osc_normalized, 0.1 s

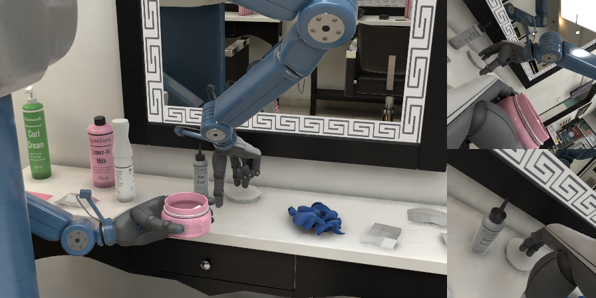R 464 -404 53, 0 0 -100, 98 -18 0, 124, tips 22 -6 176, 34 139 178, 9 139 178, -14 57 94, -30 55 85. L 164 -391 119, -23 -96 14, -97 24 0, 110, tips 21 -2 178, 30 -142 179, 6 -125 178, -18 -132 172, -39 -129 154. Camera -983 -801 746, 90 26 -35, 27 -96 -1

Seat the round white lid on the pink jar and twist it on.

[0.012, -0.002, -0.007, 0.000, 0.000, 0.000, -0.82, 0.000, 0.000, 0.000, 0.000, 0.000, 0.000, 0.000, 0.000, 0.000, 0.000, 0.000, 0.000, 0.000, 0.000, 0.000, 0.000, 0.000, 0.000, 0.000, 0.000, 0.000, -0.39, 0.000, 0.000, 0.000, 0.000, 0.000, 0.000, 0.000, 0.000, 0.000, 0.000, 0.000, 0.000, 0.000, 0.000, 0.000]
